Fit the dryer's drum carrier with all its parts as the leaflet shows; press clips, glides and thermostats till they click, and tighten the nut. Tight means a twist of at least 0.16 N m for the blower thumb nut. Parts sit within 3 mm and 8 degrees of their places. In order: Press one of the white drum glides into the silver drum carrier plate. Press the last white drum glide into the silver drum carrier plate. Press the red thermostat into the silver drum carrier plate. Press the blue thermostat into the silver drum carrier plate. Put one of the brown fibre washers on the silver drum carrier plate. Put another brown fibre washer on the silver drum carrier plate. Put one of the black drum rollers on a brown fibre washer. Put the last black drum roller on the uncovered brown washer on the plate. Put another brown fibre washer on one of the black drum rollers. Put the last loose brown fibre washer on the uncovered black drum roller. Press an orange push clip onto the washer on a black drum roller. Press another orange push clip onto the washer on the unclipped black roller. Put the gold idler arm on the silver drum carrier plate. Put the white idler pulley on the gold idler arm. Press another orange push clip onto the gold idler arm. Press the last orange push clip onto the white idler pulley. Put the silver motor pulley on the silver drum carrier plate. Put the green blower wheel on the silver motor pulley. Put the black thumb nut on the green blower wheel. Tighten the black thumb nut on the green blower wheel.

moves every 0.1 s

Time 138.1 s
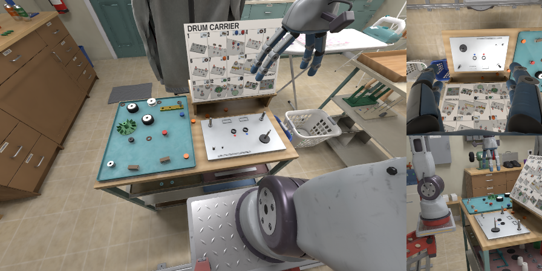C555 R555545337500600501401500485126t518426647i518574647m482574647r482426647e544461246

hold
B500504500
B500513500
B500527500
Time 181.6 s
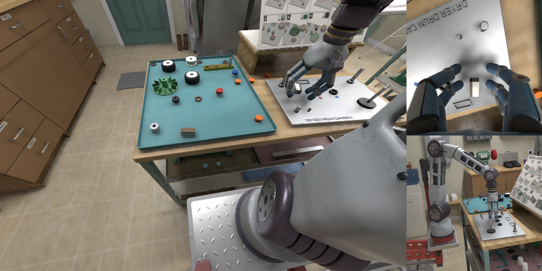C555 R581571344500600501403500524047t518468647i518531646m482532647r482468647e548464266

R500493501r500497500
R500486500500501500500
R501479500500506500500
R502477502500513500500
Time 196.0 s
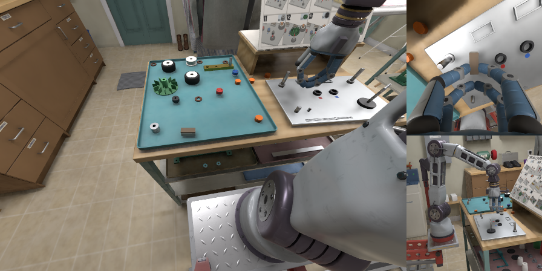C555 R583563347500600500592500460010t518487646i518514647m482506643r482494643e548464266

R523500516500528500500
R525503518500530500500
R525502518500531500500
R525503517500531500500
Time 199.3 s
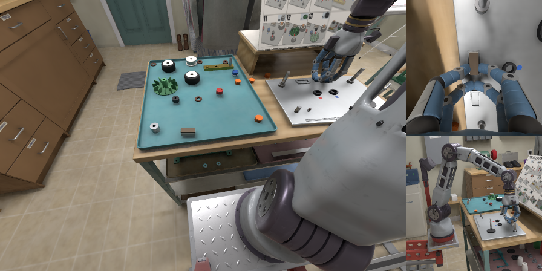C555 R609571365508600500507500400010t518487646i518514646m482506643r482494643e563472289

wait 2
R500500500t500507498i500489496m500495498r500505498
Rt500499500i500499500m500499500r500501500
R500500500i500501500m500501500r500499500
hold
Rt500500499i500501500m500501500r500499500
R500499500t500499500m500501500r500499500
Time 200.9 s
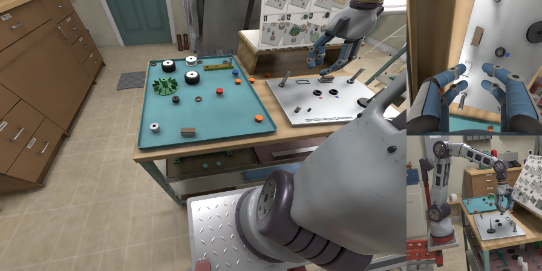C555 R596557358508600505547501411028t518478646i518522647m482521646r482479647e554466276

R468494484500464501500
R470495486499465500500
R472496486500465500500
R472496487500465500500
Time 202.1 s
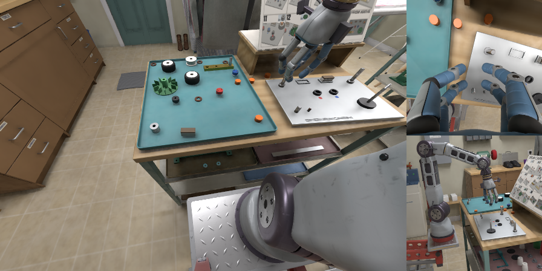C555 R564553343500599514591494540028t518478646i518522647m482521646r482478647e541464248

R478498488503465498500
R478499489503465497500
R479499490503465497500
R479500490503465497500
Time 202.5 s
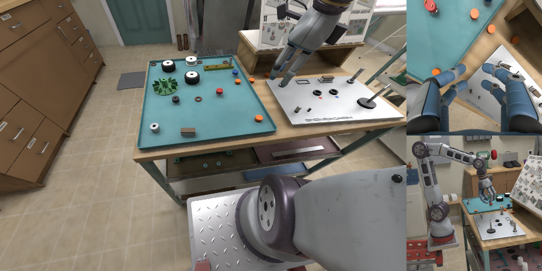C555 R555553339496598518561488578028t518478646i518522647m482521646r482478647e540464240

R479499489503465497500
R479500489503465496500
R480500490504465496500
R480500490504465496500
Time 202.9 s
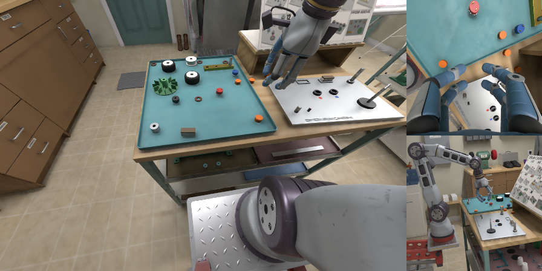C555 R547553335493598520516481597028t518478646i518522647m482521646r482478647e540465233

R479500490504465496500
R479500490504465496500
R480501490505466496500
R480501490505466496500
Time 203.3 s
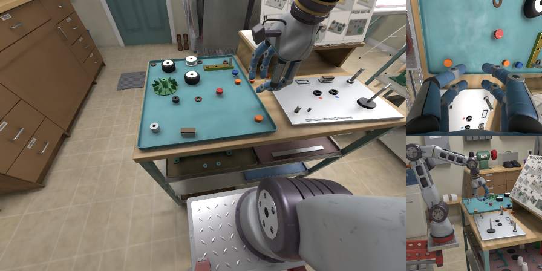C555 R538553330489597522468475591028t518478646i518522647m482521646r482478647e542467227

R480501490505465496500
R480501490505465496500
R479501490505465496500
R479502489505466496500
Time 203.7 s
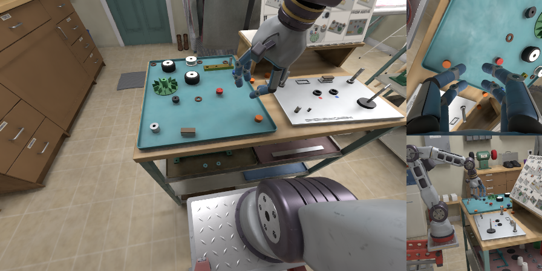C555 R529553326485596523427473563028t518478646i518522647m482521646r482478647e544468222

R479502490505466496500
R480502490506465496500
R479502490506465496500
R479502489506465496500
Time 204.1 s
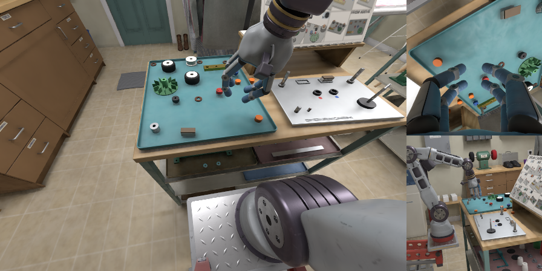C555 R521554322480595522405476519028t518478646i518522647m482521646r482478647e548469219

R478502490506466496500
R478502490506466497500
R478503489506465497500
R478504489506465497500
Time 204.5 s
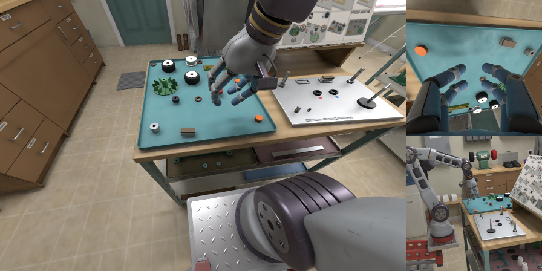C555 R512555318475595519406482470028t518478646i518522647m482521646r482478647e552470219

R477504489506465497500
R476504489506466497500
R476504488506466497500
R475504488505465498500
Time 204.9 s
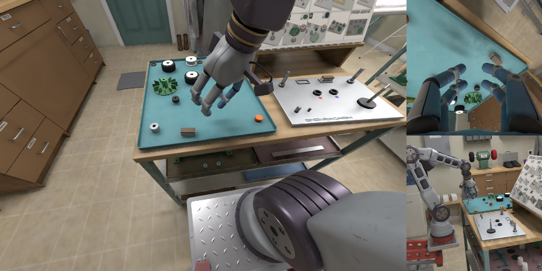C555 R502557313472595514431490428028t518478646i518522647m482521646r482478647e556469222

R473505488505465498500
R472505487505465498500
R472505486505466499500
R472505487504468499500
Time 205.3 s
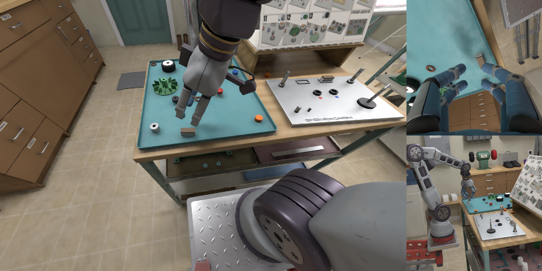C555 R491559307469595507473498404028t518478646i518522647m482521646r482478647e558468228

R476504489503475500500
R482503492501482500500
R491501495500491500500
R497501499500497500500
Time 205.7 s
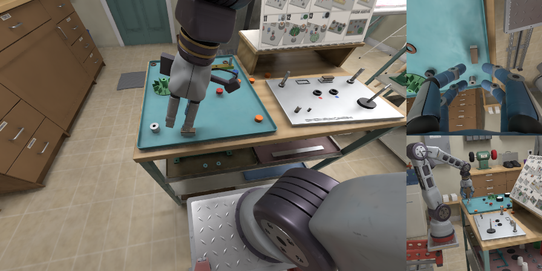C555 R484560304470595502494500400028t518478646i518522647m482521646r482478647e558466234

R500500500
hold
R500500500500500500500
R499503500500499500500t500503500i500497500m500498500r500503500
R497507499500497500500t500503499i500494498m500494498r500506498
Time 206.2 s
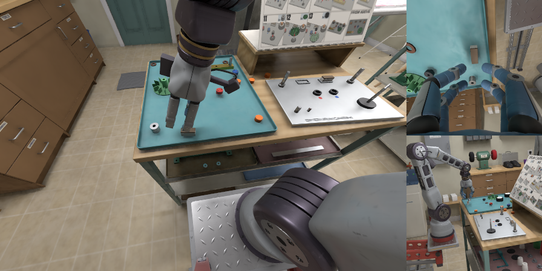C555 R484561304469595502495500400026t518479646i518521647m482521646r482480647e557466234

R496511498500496500500t500513496i500480493m500480493r500520493
R496512498500496500500t500501500i500499500m500500501r500500501
R496513499t500505499i500492498m500493498r500508498
R496513500t500495502i500509503m500510503r500491503
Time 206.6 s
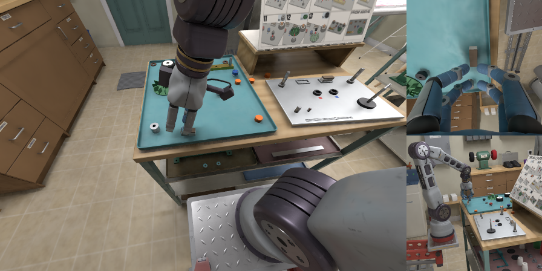C555 R482566304469595500499500400010t518485645i518512644m482512644r482489645e555465238

R496512500t500496502m500506502
R496511500r500492502
R497509500m500503501
R499505500
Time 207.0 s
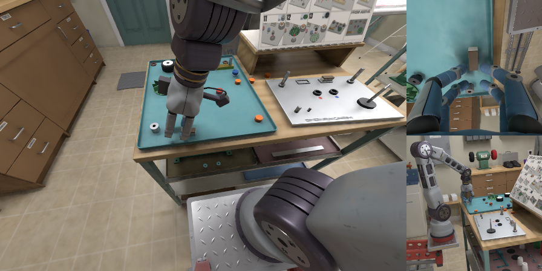C555 R481570304469595500499500400022t518481647i518518646m482519647r482481646e553465241

Ri500501501
R500500500
hold
Rt500502500i500498500m500498500r500501500
Rt500506500i500495500m500495500r500504500
R499501501i500495500
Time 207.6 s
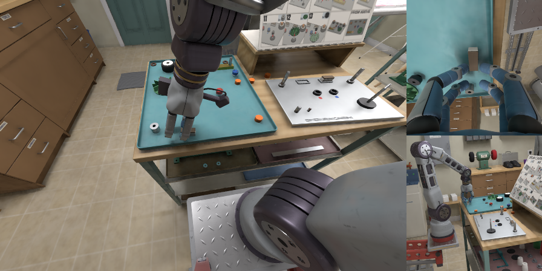C555 R481570304469595500499500400016t518484647i518517647m482516647r482483646e553465241

Rt500506500i500495500m500495500r500505500
Ri500499500m500496500r500505500
Rt500503499i500495498m500496499r500503499
R500499500t500508496i500487495m500490496r500509496
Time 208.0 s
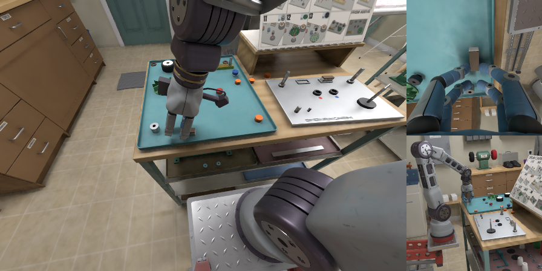C555 R481570304469595500499500400013t518487647i518516647m482511646r482488646e553465241

R500492500t500513494i500480491m500484492r500515493
R502485501500501500500t500513494i500480491m500485493r500514493
R512485505501507500500t500514494i500478491r500512495
R524489511501515501500i500479491m500489495
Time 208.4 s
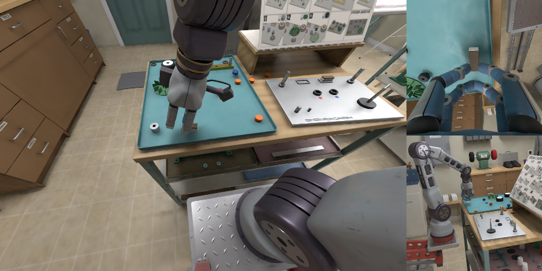C555 R484565305469595503493501400011t518488647i518514646m482505643r482494643e555465238

R535490517501524501500
R542489521501530500500
R544488521500533500500
R543488521500533500500
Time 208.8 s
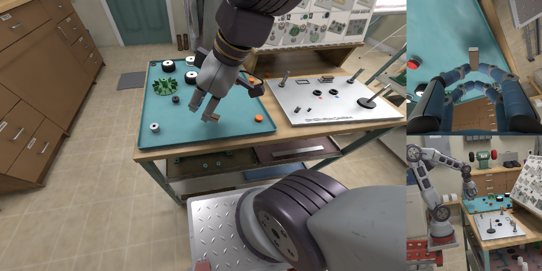C555 R500561314471595515454500411010t518488647i518514646m482505644r482494644e557468226

R542490521499534499500
R540491521499534499500
R539492520498534499500
R539492519498534499500
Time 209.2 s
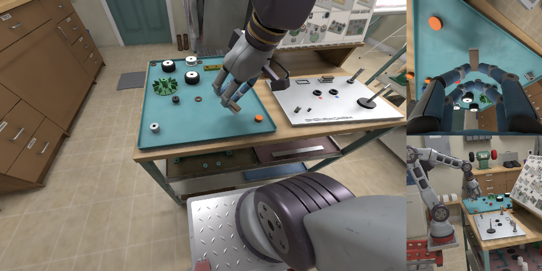C555 R517557322481595524419498442010t518488647i518514646m482505644r482494644e552469220

R538493520497534499500
R538494520497534499500
R538495520497534499500
R538495520498534499500i500480492m500490495r500510495
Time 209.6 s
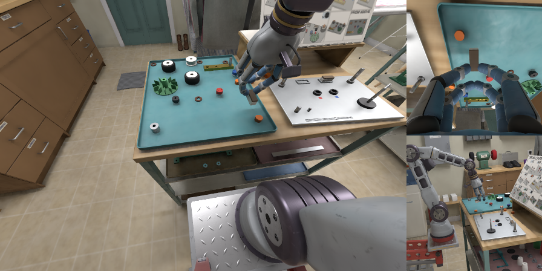C555 R533555330493596527401497486010t518488647i518514646m482505644r482494644e546468223

R538496520498534499500
R538496521498534499500
R539497521498534499500
R539498522499534499500
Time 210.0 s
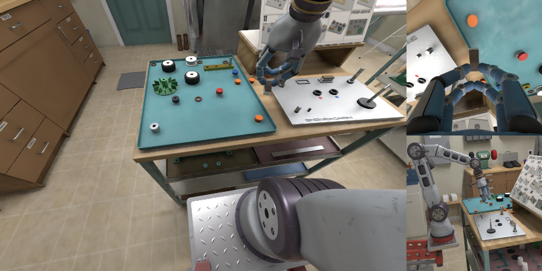C555 R549553338505597524406497533011t518488647i518514647m482505644r482494644e542466232

R540499522499534498500t500513495i500481492r500509496
R542499522500534498500
R543500523500534498500
R545500524501534498500t500512494i500482492m500492496r500508496
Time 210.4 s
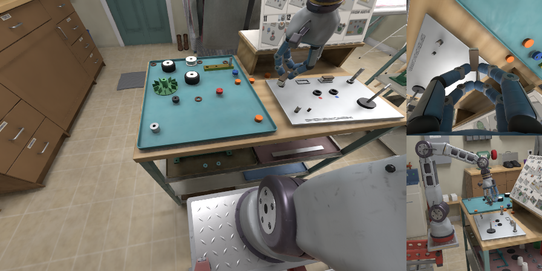C555 R566553347517597518431499573011t518488647i518514647m482505644r482494644e542464246

R546502525501533497500t500511495i500484493m500493497r500506497
R548503525502532496500t500510496i500485494m500494498r500505498
R549504526502530496500i500484493m500494497r500506497
R549505526502528496500t500511495i500483493m500493496r500507497
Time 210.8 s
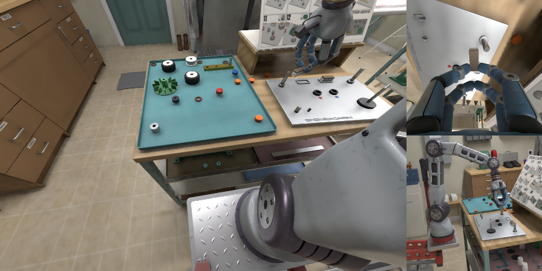C555 R586554357527596510469499595011t518487647i518514647m482505644r482493644e545464263

R545511524501524497500
R539517521500519497500i500485494m500494497r500506497
R525520514499511498500i500484493m500493497r500507497
R512520507499505499500t500513494i500482492m500491496r500508496
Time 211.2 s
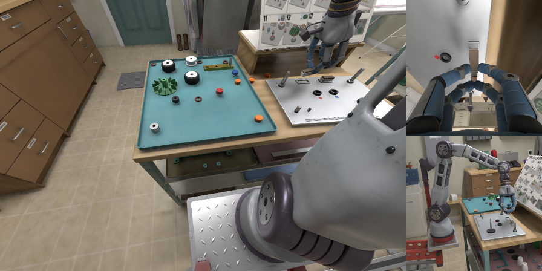C555 R600561364531595502492500600011t518488647i518514647m482506644r482494644e552467279

R503512502i500481492m500490496r500509496
hold
R500500500m500490495
hold
